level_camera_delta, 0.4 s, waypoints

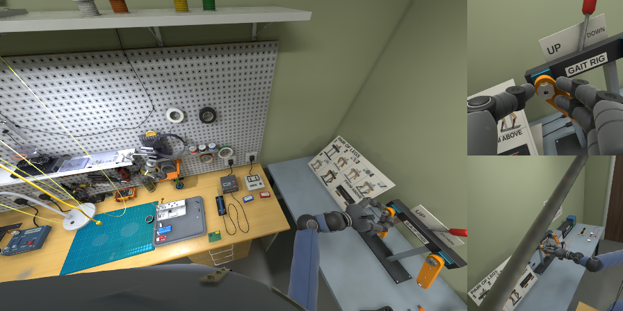R 661 681 290, 98 6 17, 13 42 -90, 30, tips 0 -27 176, 15 25 178, -15 26 178. Base. Camera 959, 0 73 69, 100 0 0

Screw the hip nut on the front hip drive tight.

R500501501407494484501t500499500i500501500m500500500 B500500500
